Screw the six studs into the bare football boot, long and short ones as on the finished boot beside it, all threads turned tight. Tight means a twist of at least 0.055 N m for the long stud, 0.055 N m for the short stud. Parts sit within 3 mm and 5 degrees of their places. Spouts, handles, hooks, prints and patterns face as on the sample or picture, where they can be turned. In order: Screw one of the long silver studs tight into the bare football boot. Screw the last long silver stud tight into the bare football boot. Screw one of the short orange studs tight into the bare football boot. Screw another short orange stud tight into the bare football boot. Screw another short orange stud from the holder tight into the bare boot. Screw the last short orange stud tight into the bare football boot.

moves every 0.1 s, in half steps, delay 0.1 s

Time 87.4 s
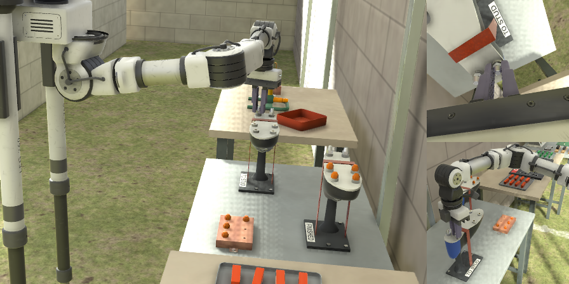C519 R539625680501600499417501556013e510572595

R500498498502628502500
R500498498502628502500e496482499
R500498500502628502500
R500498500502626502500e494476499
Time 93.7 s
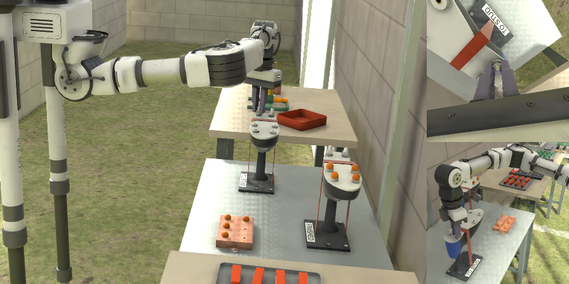C519 R539625680501600499424501566013e510573595

R500500498502630502500
R500500500502626502500e496482499
R500500500502612502500
R500498500504592503500
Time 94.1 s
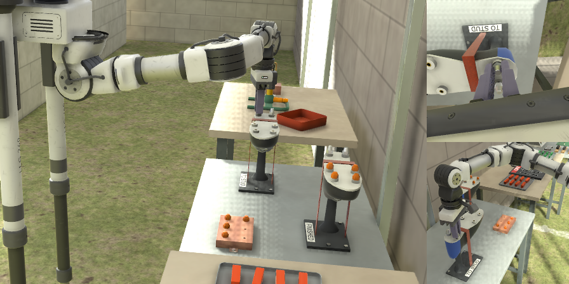C519 R539625680501600499502501600013e509569596

R500498498502568502500e497490495
R500498498502550500500
R500498498502534500500
R500498498502526500500
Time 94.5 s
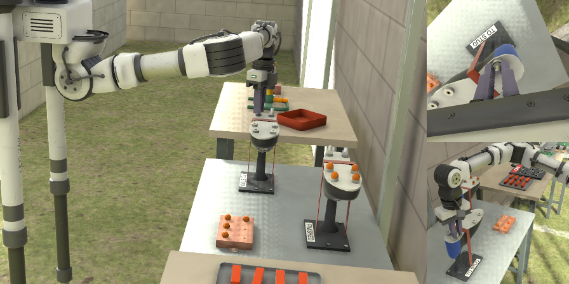C519 R539625680500600500549500587013e509567596

R500500500500492500500
hold
hold
hold
